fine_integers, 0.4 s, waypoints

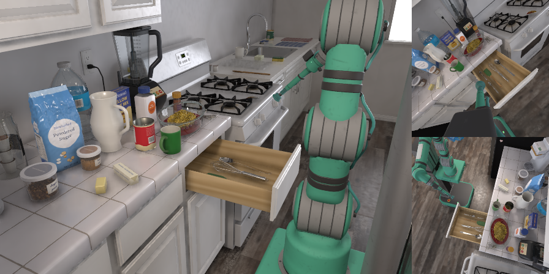R 301 -431 1180, 66 -11 -74, -45 -85 -28, 40. Camera 1 684 1553, 42 -81 -42, -89 -45 -2
30099,-43060,118001,-27171,8310,-10873,4000

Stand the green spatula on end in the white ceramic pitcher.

40946,-46547,106244,-22839,12094,-11937,4000
